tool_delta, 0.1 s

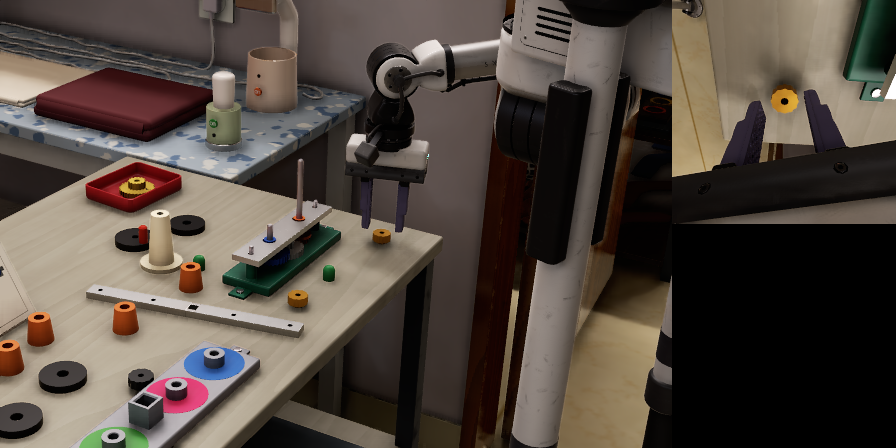R 95 680 1460, -1 100 0, -98 -1 18, 37. Base. Camera 716, 2 43 90, 100 -4 0

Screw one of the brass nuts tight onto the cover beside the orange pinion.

R500500512500500500500
